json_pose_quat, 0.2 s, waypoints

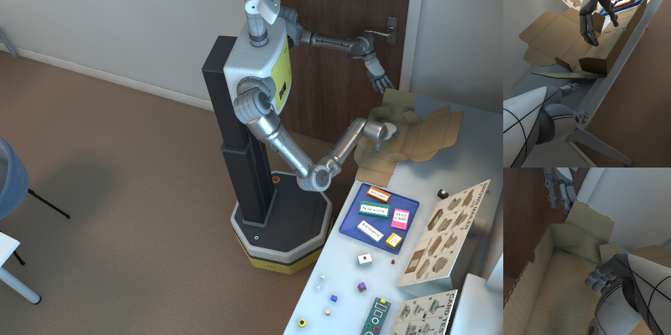R 512 125 820, -4 7 -100, 46 89 4, 90, tips 10 -2 134, 25 104 135, 7 104 135, -11 105 132. L 412 452 823, -5 4 -100, -77 63 7, 58, tips 26 -88 116, 37 -156 103, 6 -170 105, -25 -159 103. Base. Camera 620 -1324 2587, -29 54 -79, 94 29 -15
{"right": {"position": [0.512, 0.125, 0.820], "rotation": [0.026, -0.234, -0.971, -0.029], "gripper": 0.090, "thumb": [0.010, -0.002, 0.134], "index": [0.025, 0.104, 0.135], "middle": [0.007, 0.104, 0.135], "ring": [-0.011, 0.105, 0.132]}, "left": {"position": [0.412, 0.452, 0.823], "rotation": [0.015, 0.427, -0.904, -0.030], "gripper": 0.058, "thumb": [0.026, -0.088, 0.116], "index": [0.037, -0.156, 0.103], "middle": [0.006, -0.170, 0.105], "ring": [-0.025, -0.159, 0.103]}, "base": [0.000, 0.000, 0.000]}

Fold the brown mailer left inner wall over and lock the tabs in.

{"right": {"position": [0.513, 0.120, 0.830], "rotation": [0.068, -0.297, -0.950, -0.066], "gripper": 0.104, "thumb": [0.008, -0.010, 0.133], "index": [0.025, 0.109, 0.135], "middle": [0.007, 0.113, 0.135], "ring": [-0.011, 0.112, 0.132]}, "left": {"rotation": [0.013, 0.424, -0.905, -0.034], "gripper": 0.059, "thumb": [0.027, -0.088, 0.116], "index": [0.037, -0.158, 0.100], "ring": [-0.025, -0.160, 0.101]}}
